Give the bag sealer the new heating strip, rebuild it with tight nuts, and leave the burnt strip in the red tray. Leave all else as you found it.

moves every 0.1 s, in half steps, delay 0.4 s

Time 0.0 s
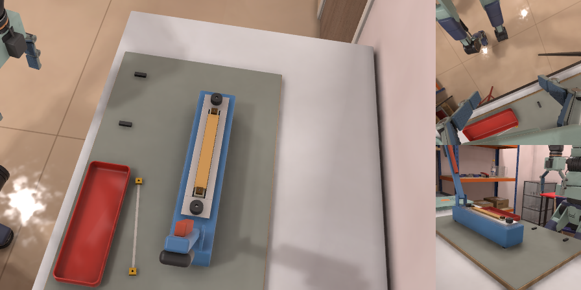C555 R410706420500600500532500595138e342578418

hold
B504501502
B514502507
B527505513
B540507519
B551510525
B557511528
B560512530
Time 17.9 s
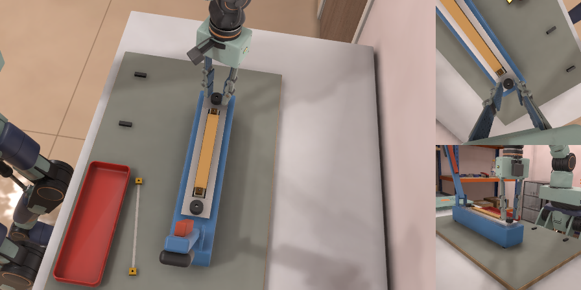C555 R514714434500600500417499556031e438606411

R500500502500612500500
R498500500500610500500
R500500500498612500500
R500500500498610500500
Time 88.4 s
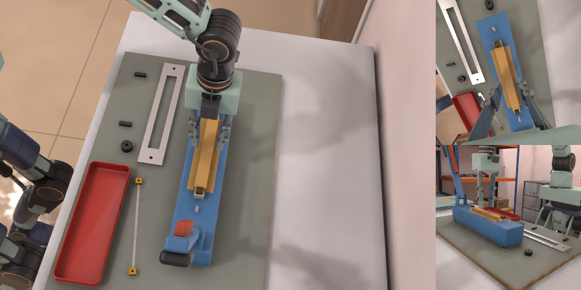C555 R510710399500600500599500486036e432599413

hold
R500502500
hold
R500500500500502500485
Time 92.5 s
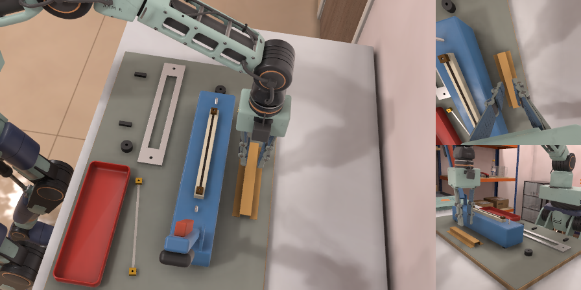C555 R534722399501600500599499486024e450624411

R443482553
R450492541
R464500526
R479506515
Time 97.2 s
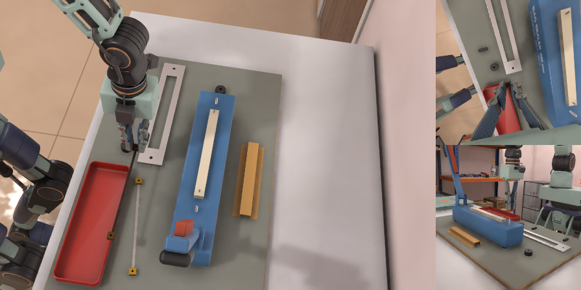C555 R470719398501600500599499486013e411584413

R492512496
hold
R500500500
hold
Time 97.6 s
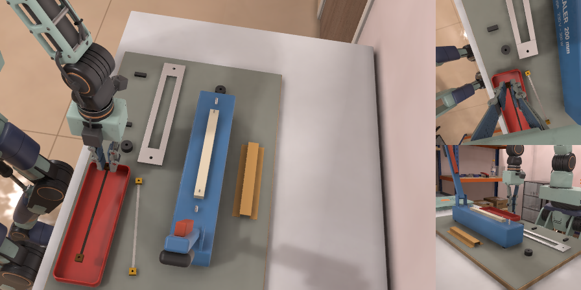C555 R457725391500600501599500486013e409583409

hold
hold
hold
R502512500
R504526500
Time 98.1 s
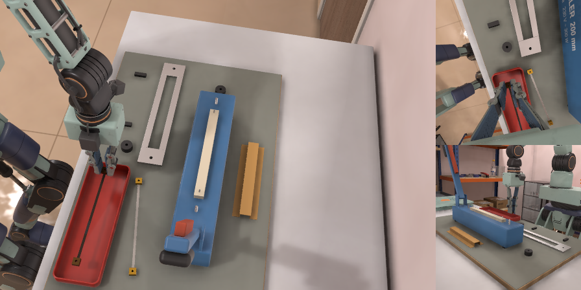C555 R456727390500600500599500486013e410584409

R502534500
R502534500
R500526502
R500518502500500500510
R500508500
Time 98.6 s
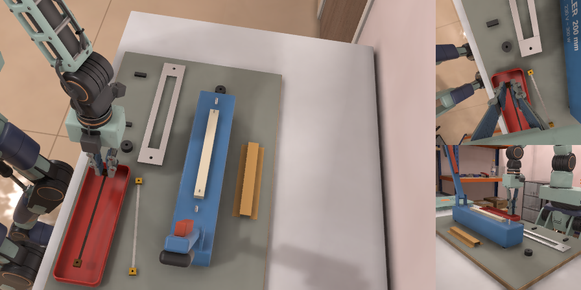C555 R456730390500600500599500486013e413585408

hold
hold
R500500500
hold
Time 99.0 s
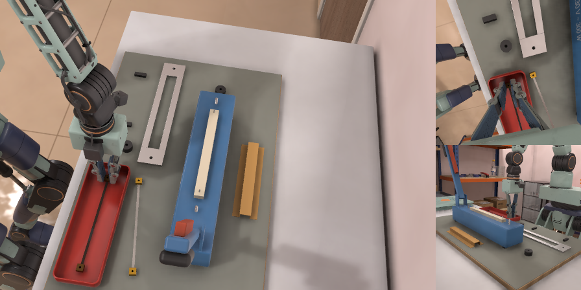C555 R457736390500600500599500486013e417588407

hold
R500482500
R500466500
R502460500500496500500
R508468500500490500500
R516482499500470500500
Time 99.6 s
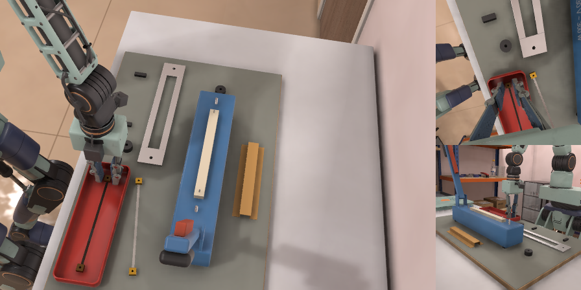C555 R457736390500600500599500486024e418588407

R524492499500446500500
R528498500500420500500
R530500498500404500500
R530502498500396500500
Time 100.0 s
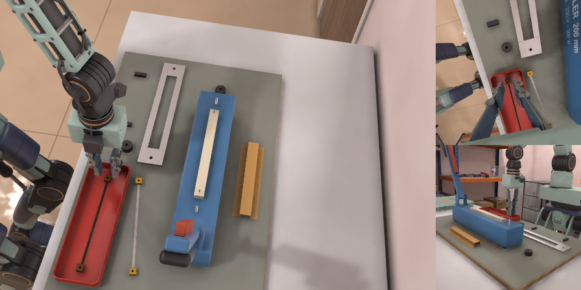C555 R457728390500600500599500489024e412585409

R530504498500394500500
R530504500500396498500e508512460
R528504500502404500500e508512460
R524504497502420500500
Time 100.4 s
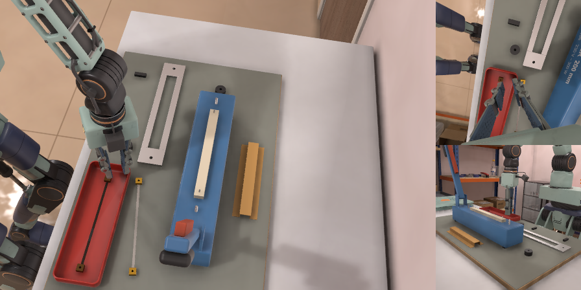C555 R463728390500600500590501544024e413586405

R522506499500436500500
R518506501500458498500
R514508501500476498500
hold
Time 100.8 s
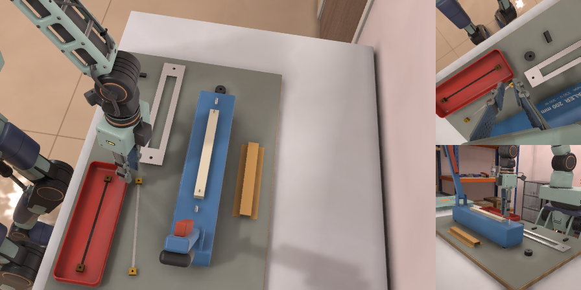C555 R470728390500600500533500594024e416589397

R502502500500498500500
hold
hold
hold
